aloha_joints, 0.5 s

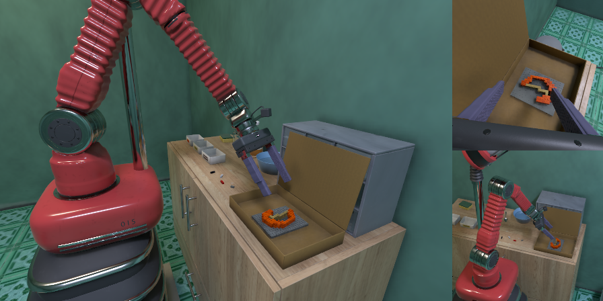R joints -75 21 123 109 -30 120, 287 504 860, 56 25 -79, 33 -94 -7, 94. Camera 743 125 1164, -85 40 -33, 42 91 1
[-1.314, 0.367, 2.141, 1.894, -0.525, 2.089, 0.74]

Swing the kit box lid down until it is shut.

[-1.515, 0.302, 2.092, 2.112, -0.583, 2.214, 0.35]
